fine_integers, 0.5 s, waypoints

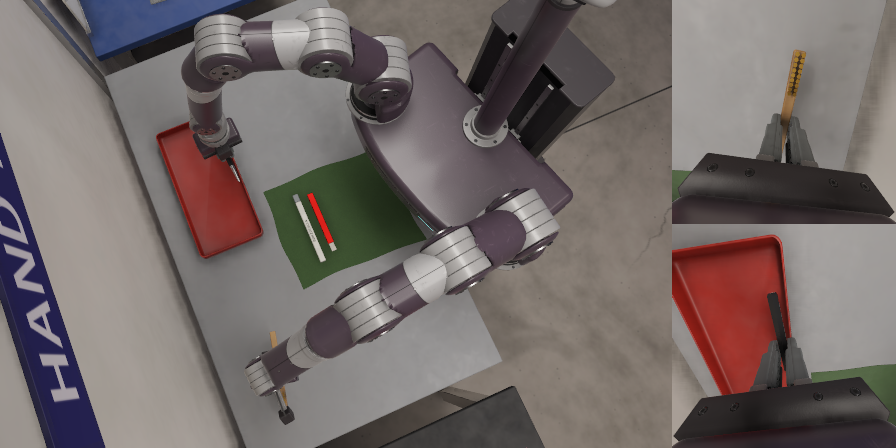R 359 -382 72, 1 0 -100, -98 22 -1, 12. L 574 101 71, -1 0 -100, 88 -47 -1, 12. Base. Camera 449 173 1462, -13 -18 -98, -78 63 -1
35922,-38216,7199,-19612,24455,-104,1219,57448,10056,7088,-26947,-16077,100,1196,0,0,0

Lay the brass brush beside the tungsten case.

36203,-38188,7199,-19614,24455,-104,0,57729,10084,6888,-26955,-16122,24,21,-959,-102,-192
